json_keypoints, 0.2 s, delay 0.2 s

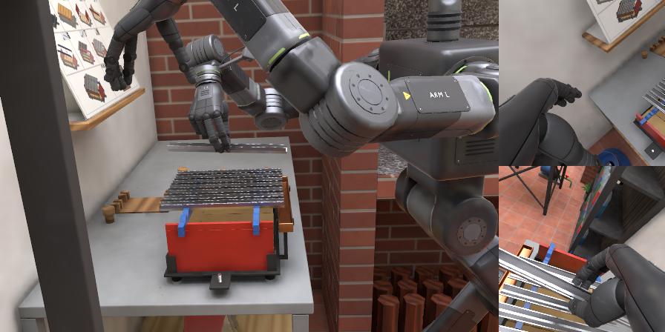R 442 -96 1081, -22 1 -98, 33 94 -6, 16, tips 15 28 124, 23 59 126, 7 59 125, -10 42 56, -22 42 51. L 561 156 1268, -11 -16 -98, -90 43 3, 96, tips 15 12 123, 21 -106 124, 4 -106 125, -13 -107 122, -28 -104 102. Base. Camera 520 922 1364, -12 -94 -31, -99 14 -5
{"right": {"points": [468.5, -98.0, 1197.9, 436.2, -113.2, 1082.0, 447.9, -79.3, 1079.8], "thumb": [14.7, 28.0, 124.2], "index": [22.6, 58.7, 125.9], "middle": [6.6, 59.1, 125.1], "ring": [-9.7, 42.2, 56.1], "little": [-21.9, 41.6, 50.8]}, "left": {"points": [574.1, 175.4, 1386.0, 508.4, 180.6, 1270.2, 613.3, 131.2, 1266.5], "thumb": [15.1, 12.0, 123.1], "index": [21.1, -105.6, 124.2], "middle": [4.0, -106.2, 125.3], "ring": [-12.5, -106.9, 121.5], "little": [-28.1, -104.4, 102.2]}, "base": [0.0, 0.0, 0.000]}

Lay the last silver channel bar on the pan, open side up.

{"right": {"points": [491.9, -8.8, 1134.3, 463.9, -19.8, 1017.7, 468.0, 0.8, 1016.6], "thumb": [18.1, 59.3, 111.5], "index": [20.2, 40.8, 118.6], "middle": [5.4, 44.1, 117.3], "ring": [-9.8, 42.3, 55.9], "little": [-21.6, 41.7, 50.8]}, "left": {"points": [574.0, 175.7, 1386.2, 508.3, 180.9, 1270.3, 613.2, 131.5, 1266.7], "thumb": [15.0, 12.0, 123.1]}, "base": [0.1, 0.1, -0.001]}
